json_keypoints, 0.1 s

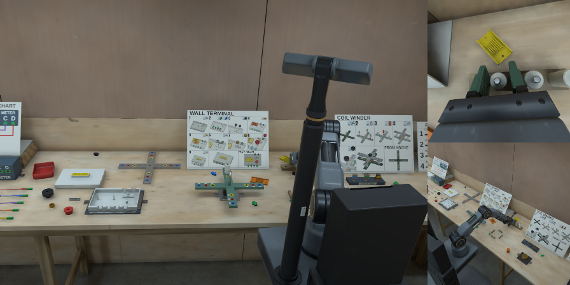R 709 -156 45, 78 -1 -63, -2 -100 0, 38. Base. Camera -862 573 978, 88 -16 -45, -17 -99 4
{"arm": {"points": [615.9, -154.4, 120.4, 709.9, -127.1, 45.2, 708.8, -185.1, 45.1]}, "base": [0.0, 0.0, 0.000]}

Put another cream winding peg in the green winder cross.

{"arm": {"points": [615.8, -154.4, 120.4, 709.6, -139.1, 45.2, 708.9, -173.1, 45.2]}}
